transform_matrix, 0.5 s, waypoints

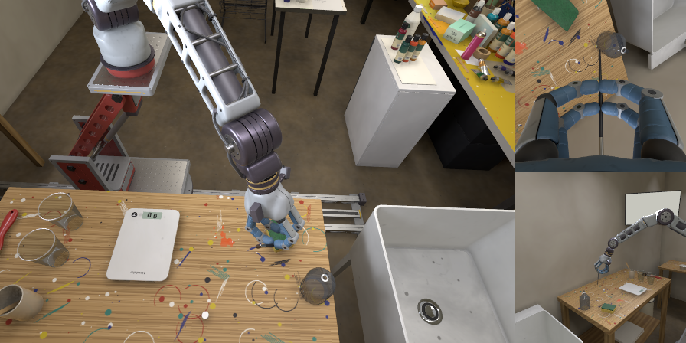R 641 -634 260, 27 -33 -90, 84 -38 39, 0, tips 18 -8 130, 18 5 130, -18 9 131, -18 -9 131. Camera 571 -865 832, 3 58 -82, 100 2 5
matrix: 0.473 0.839 0.269 0.641 0.863 -0.380 -0.333 -0.634 -0.177 0.390 -0.904 0.260; gripper: 0.000; thumb: 0.018 -0.008 0.130; index: 0.018 0.005 0.130; middle: -0.018 0.009 0.131; ring: -0.018 -0.009 0.131

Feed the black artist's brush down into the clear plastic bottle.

matrix: 0.121 0.976 0.178 0.724 0.831 -0.002 -0.556 -0.663 -0.543 0.216 -0.812 0.266; thumb: 0.018 -0.007 0.129; index: 0.018 0.002 0.129; middle: -0.018 0.004 0.128; ring: -0.018 -0.004 0.129
